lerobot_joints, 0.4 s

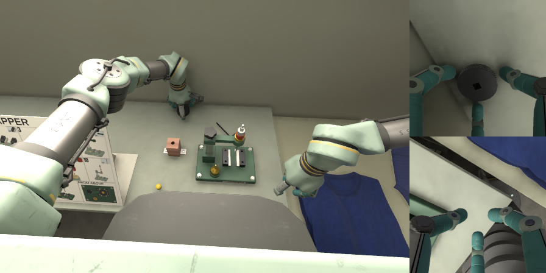R joints 93 52 -123 143 -139 83 72, 297 -229 108, 0 1 -100, -100 2 0, 34, tips 0 -25 147, 22 12 147, -21 12 147. L joints 79 7 -117 39 -97 68 -156, 660 128 20, 11 0 -99, -98 -16 -11, 68, tips 0 41 147, 37 -21 147, -37 -21 147. Torso joints 491. Base. Head 3 56. Camera 98 2 654, 55 3 -83, 5 -100 0
{"right_j1.pos": 92.7, "right_j2.pos": 52.1, "right_j3.pos": -123.3, "right_j4.pos": 142.8, "right_j5.pos": -138.8, "right_j6.pos": 82.8, "right_j7.pos": 71.8, "right_grip.pos": 24, "right_thumb_x.pos": 0.0, "right_thumb_y.pos": -24.8, "right_thumb_z.pos": 147.0, "right_index_x.pos": 21.7, "right_index_y.pos": 12.2, "right_index_z.pos": 146.6, "right_middle_x.pos": -21.4, "right_middle_y.pos": 12.4, "right_middle_z.pos": 146.8, "left_j1.pos": 79.1, "left_j2.pos": 7.1, "left_j3.pos": -117.3, "left_j4.pos": 39.4, "left_j5.pos": -97.0, "left_j6.pos": 68.1, "left_j7.pos": -156.3, "left_grip.pos": 48, "left_thumb_x.pos": 0.0, "left_thumb_y.pos": 41.4, "left_thumb_z.pos": 146.9, "left_index_x.pos": 36.9, "left_index_y.pos": -21.0, "left_index_z.pos": 147.1, "left_middle_x.pos": -36.7, "left_middle_y.pos": -21.3, "left_middle_z.pos": 147.0, "t1.pos": 491.1, "forward.pos": 0.0, "left.pos": 0.0, "turn_left.pos": 0.0, "pan.pos": 2.9, "tilt.pos": 56.1}

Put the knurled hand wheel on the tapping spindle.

{"right_j1.pos": 92.7, "right_j2.pos": 52.1, "right_j3.pos": -123.3, "right_j4.pos": 142.7, "right_j5.pos": -138.7, "right_j6.pos": 82.7, "right_j7.pos": 71.7, "right_grip.pos": 24, "right_thumb_x.pos": 0.0, "right_thumb_y.pos": -24.8, "right_thumb_z.pos": 147.1, "right_index_x.pos": 21.9, "right_index_y.pos": 12.1, "right_index_z.pos": 147.1, "right_middle_x.pos": -21.5, "right_middle_y.pos": 12.9, "right_middle_z.pos": 147.1, "left_j1.pos": 76.8, "left_j2.pos": 2.9, "left_j3.pos": -116.7, "left_j4.pos": 28.4, "left_j5.pos": -94.4, "left_j6.pos": 72.6, "left_j7.pos": -166.8, "left_grip.pos": 47, "left_thumb_x.pos": 0.0, "left_thumb_y.pos": 41.2, "left_thumb_z.pos": 147.1, "left_index_x.pos": 35.7, "left_index_y.pos": -20.3, "left_index_z.pos": 146.7, "left_middle_x.pos": -36.0, "left_middle_y.pos": -21.0, "left_middle_z.pos": 147.1, "t1.pos": 491.1, "forward.pos": -0.1, "left.pos": 0.0, "turn_left.pos": 0.0, "pan.pos": 2.9, "tilt.pos": 56.1}
